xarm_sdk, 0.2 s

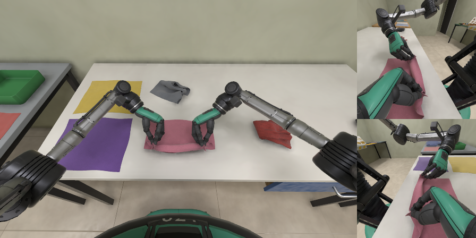R 380 -89 856, -63 2 -77, 9 99 -5, 0, tips 15 39 125, 21 47 124, 8 50 126, -12 47 121, -27 49 110. L 387 91 857, -62 -4 -78, -11 99 3, 0, tips 13 -39 125, 22 -49 125, 3 -48 126, -12 -47 121, -28 -49 110. Base. Head 0 49. Camera 104 0 1359, 61 0 -79, 0 -100 0
right.set_servo_cartesian([380.3, -89.3, 855.6, -176.7, -39.2, 172.6])
right.set_gripper_position(0)
right.move_thumb(15.1, 39.4, 124.6)
right.move_index(21.5, 46.6, 124.4)
right.move_middle(7.6, 50.2, 125.9)
right.move_ring(-12.3, 46.8, 121.4)
right.move_little(-27.3, 48.6, 109.7)
left.set_servo_cartesian([386.8, 91.2, 857.3, 177.5, -38.6, -172.2])
left.set_gripper_position(0)
left.move_thumb(13.5, -39.1, 124.7)
left.move_index(21.7, -48.8, 125.2)
left.move_middle(3.2, -48.3, 125.6)
left.move_ring(-12.4, -46.8, 121.4)
left.move_little(-27.7, -49.3, 109.6)
base.move(0.0, 0.0, 0.0)
head.move(0.1, 48.7)

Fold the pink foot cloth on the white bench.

right.set_servo_cartesian([390.5, -89.3, 851.2, -175.8, -44.1, 171.9])
right.move_thumb(20.2, 78.7, 102.1)
right.move_index(18.1, 26.3, 113.5)
right.move_middle(4.8, 38.0, 119.0)
right.move_little(-27.4, 48.5, 109.7)
left.set_servo_cartesian([396.9, 91.3, 852.9, 176.5, -43.6, -171.6])
left.move_thumb(20.8, -78.9, 102.3)
left.move_index(17.9, -26.1, 113.3)
left.move_middle(4.9, -38.0, 119.6)
left.move_ring(-12.3, -47.3, 121.1)
left.move_little(-27.7, -49.2, 109.6)
base.move(0.0, 0.1, 0.0)
